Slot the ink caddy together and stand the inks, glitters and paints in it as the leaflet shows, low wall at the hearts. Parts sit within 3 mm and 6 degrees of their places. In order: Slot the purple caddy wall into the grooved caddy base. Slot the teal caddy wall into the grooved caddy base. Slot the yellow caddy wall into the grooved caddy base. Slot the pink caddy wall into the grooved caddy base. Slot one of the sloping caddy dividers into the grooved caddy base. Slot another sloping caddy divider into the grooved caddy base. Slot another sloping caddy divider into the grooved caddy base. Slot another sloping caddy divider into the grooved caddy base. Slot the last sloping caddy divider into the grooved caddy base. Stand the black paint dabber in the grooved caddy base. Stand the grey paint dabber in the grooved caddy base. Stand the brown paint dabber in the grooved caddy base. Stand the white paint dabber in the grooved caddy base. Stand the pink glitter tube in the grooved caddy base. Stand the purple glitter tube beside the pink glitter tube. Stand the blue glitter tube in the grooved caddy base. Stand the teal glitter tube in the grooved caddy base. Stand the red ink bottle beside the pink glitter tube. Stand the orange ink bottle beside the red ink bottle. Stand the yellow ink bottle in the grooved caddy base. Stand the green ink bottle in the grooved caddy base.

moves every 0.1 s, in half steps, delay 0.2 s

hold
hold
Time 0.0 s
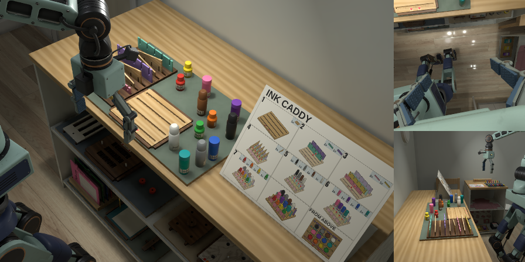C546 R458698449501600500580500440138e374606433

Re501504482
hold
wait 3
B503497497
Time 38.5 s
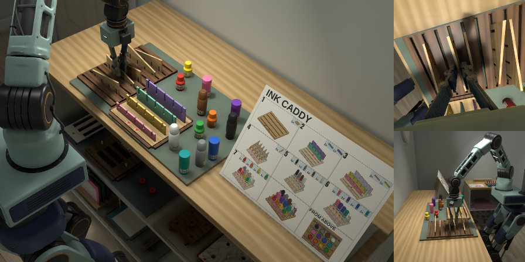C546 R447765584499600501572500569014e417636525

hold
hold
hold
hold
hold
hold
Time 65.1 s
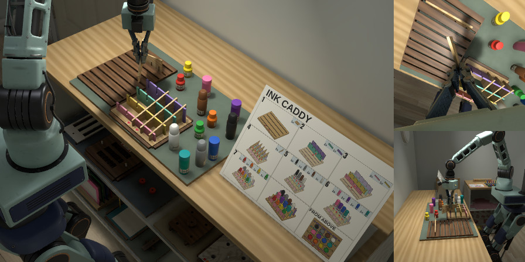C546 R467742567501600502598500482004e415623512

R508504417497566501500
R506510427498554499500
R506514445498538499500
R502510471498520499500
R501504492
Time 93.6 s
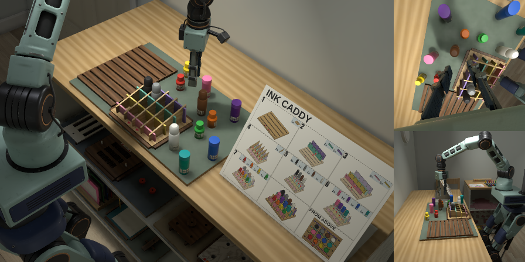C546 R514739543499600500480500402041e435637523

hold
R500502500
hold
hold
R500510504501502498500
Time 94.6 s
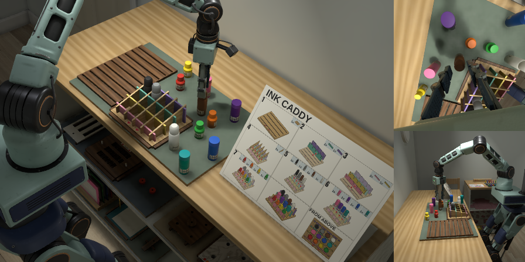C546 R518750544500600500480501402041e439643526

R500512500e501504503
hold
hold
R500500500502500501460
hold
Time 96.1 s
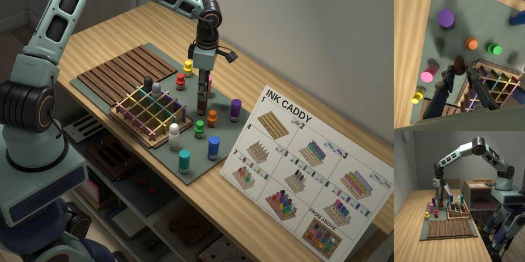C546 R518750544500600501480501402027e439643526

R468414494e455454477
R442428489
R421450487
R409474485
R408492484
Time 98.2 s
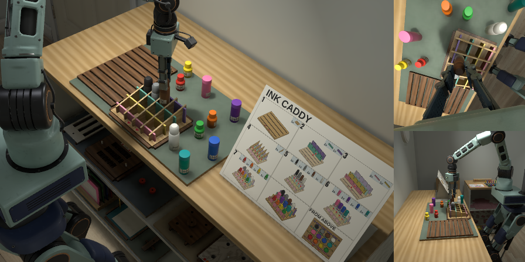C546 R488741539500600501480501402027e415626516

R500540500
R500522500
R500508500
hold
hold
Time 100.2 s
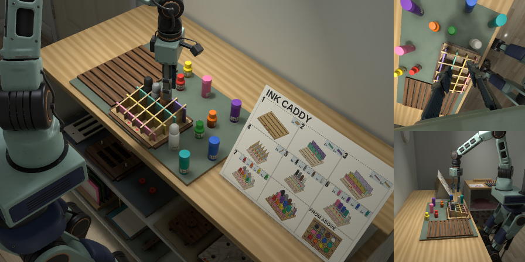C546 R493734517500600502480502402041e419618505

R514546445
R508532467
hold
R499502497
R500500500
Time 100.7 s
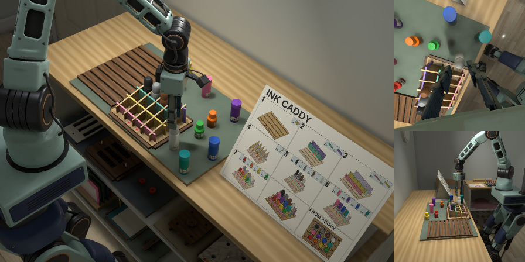C546 R497743504500600501480501402041e427619505

hold
R502506501
R500516500
R500528500e511514517
R500536500
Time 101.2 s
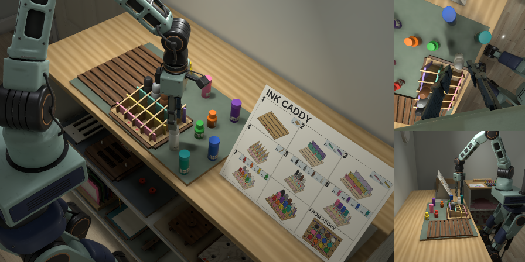C546 R497745504500600501480501402041e428620506

R502534501
R500526500
R500516500
R500508500
hold
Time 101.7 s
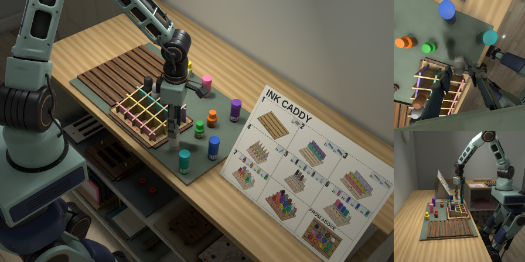C546 R497753504500600501479501402041e432624510

hold
R500498500500498500460
hold
hold
hold
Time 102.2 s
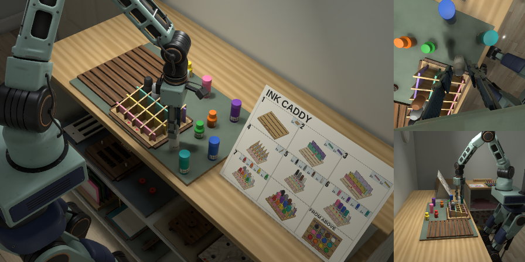C546 R497753504500600501480501402028e432623510

hold
hold
R499486502
R499462502
R500440511
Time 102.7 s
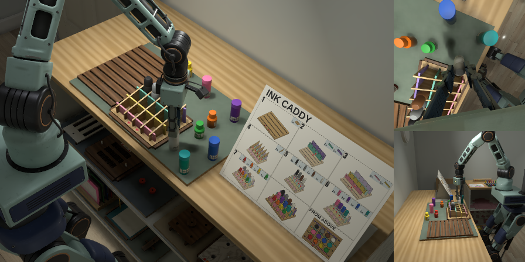C546 R497752504500600501480501402027e431623509

R499428525e458480482
R498428546e456488492
R495442564
R496460578
R496474584
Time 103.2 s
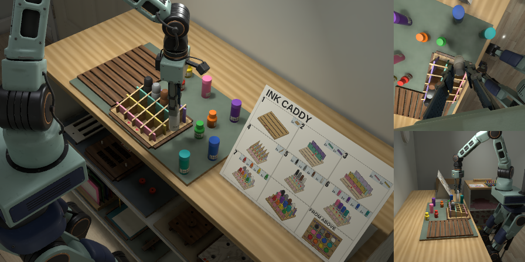C546 R496734513501600501480501402027e421619506

R495490575
R497504559
R499508536
R499504515
hold
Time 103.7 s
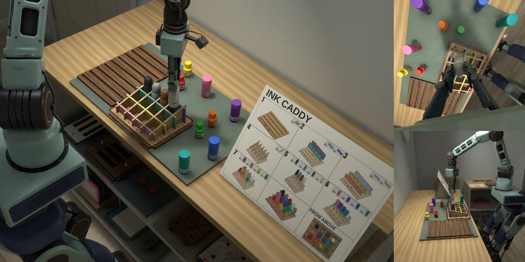C546 R495732531500600500480500402027e419623512

hold
hold
R500504500498502499500
R500510500
R500518500498500499500
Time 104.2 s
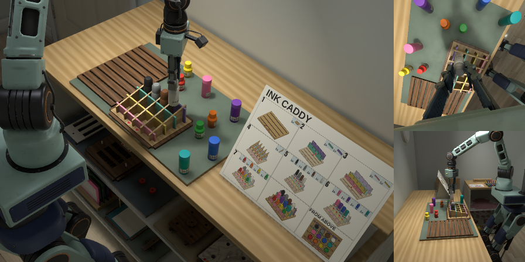C546 R495732531500600500480500402027e419623512

R501524498
R500536500e507518522
R500548500
R500554500
R501552498
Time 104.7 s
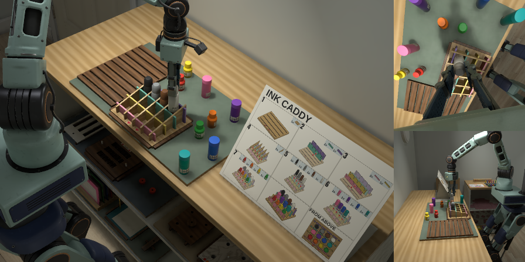C546 R495741532501600499480499402027e420627517

R500538500
R500522500
R500510500
hold
hold
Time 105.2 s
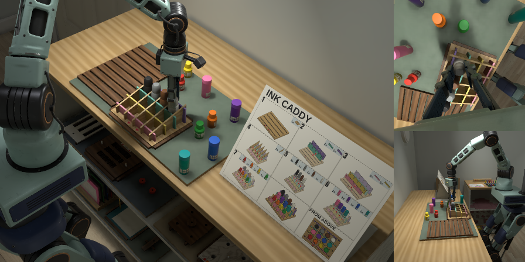C546 R495750531501600499480500402027e423630520

R500502500500500500510
R500502500500500500507
hold
hold
R500482500
R500456500
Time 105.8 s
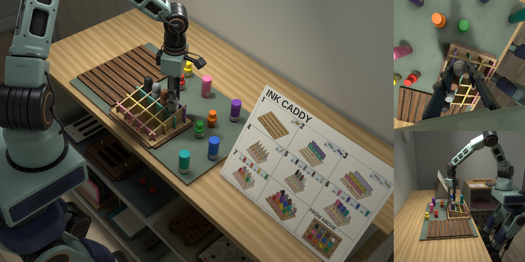C546 R495750531500600499480499402034e424630520

R501430503
R503414508e474474473
R516420521500496500500
R534446545500486500500
R551480564499478502506
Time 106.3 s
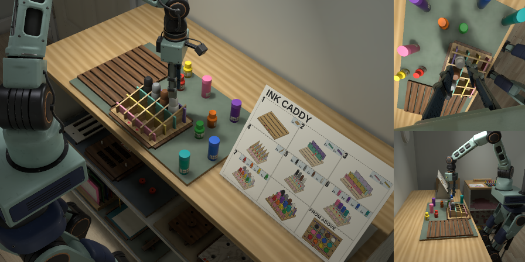C546 R496734533501600500480500402034e419625514

R557516571499474502500
R555538570500472500511e554556544
R553546569503472499500e553560541
R551550568503472499500
R552552567503474499500
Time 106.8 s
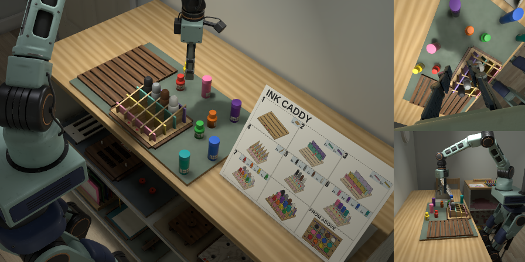C546 R509734550500600499502499400046e433637523

R545552557503478499500
R533546542503484499500
R521532525503490499500
R508514512
R501504503
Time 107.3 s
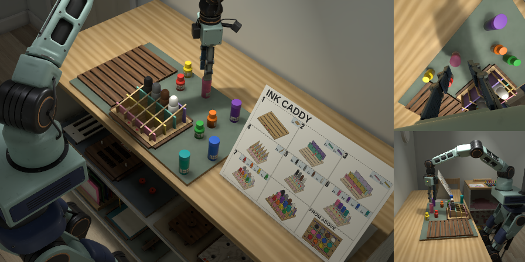C546 R521747565500600500522500402046e446651529

hold
hold
R499518502502500501500
R497536501503500499500
R500536500
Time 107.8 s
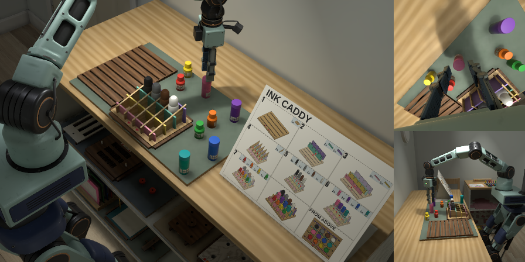C546 R521748565500600501523501403046e446652529

R499524502
R500512500
hold
hold
R500500500500500500460
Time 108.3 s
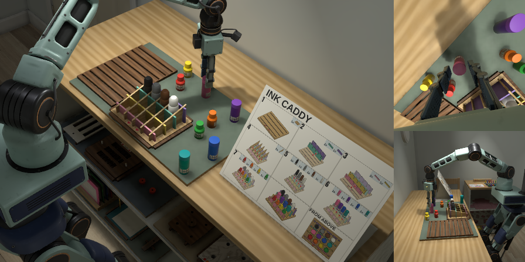C546 R521755566501600501523501403046e446654530

R500500500500500500460
R500500500500500500460
R500500500500500500461
hold
hold
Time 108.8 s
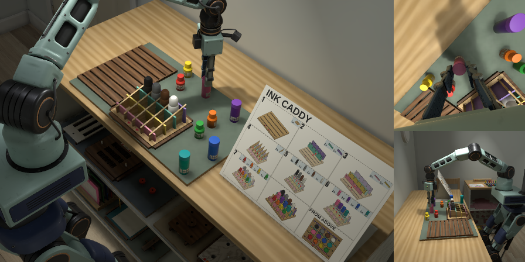C546 R521755565501600502523501403031e446654530

R500494500
R498466499e493488497
R494434498e484472492
R481412493e474454484
R464406487e462440477
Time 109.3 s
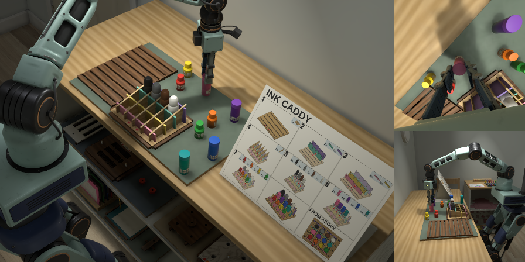C546 R521748565501600502523501403030e444650529

R443412481e446434473
R428422475499500502500e433432468
R417436471
R411448469
R406454467
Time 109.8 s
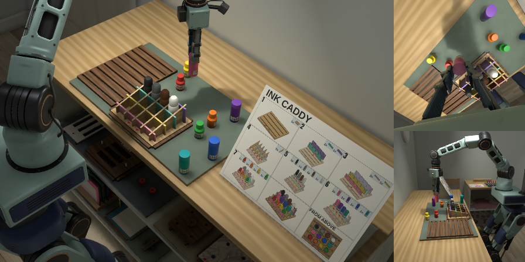C546 R504726560501600502523502403030e428632520

R404454466
R406458467e433450439
R406470467
R407500469
R417534471497500501500
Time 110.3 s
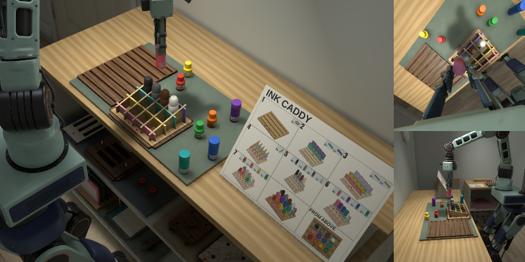C546 R478714551501600502523502403030e409616502

R449572483
R479596494
R496590499e503528548
R500566500e502524539
R498534499
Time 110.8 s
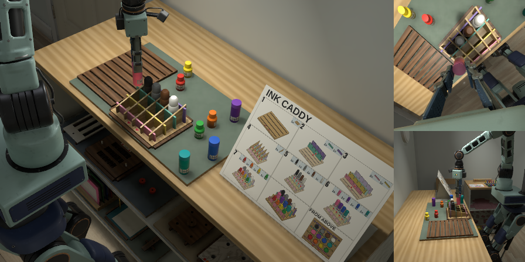C546 R466733547500600501523501403030e405617503

R500510500
hold
hold
R500504500
R500510500
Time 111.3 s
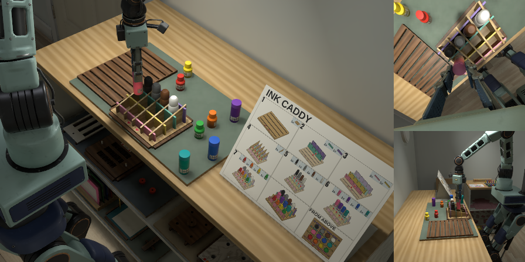C546 R466737547500600501523501403030e405618506

R500518500
R500524500
R500532500
R500538500
R501540498
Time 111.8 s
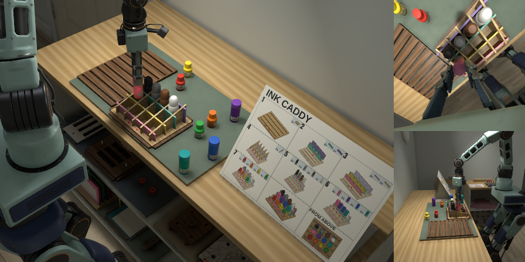C546 R466743547500600501523501403030e406621509

R500540500
R500532500
R500520500
R498510499
hold
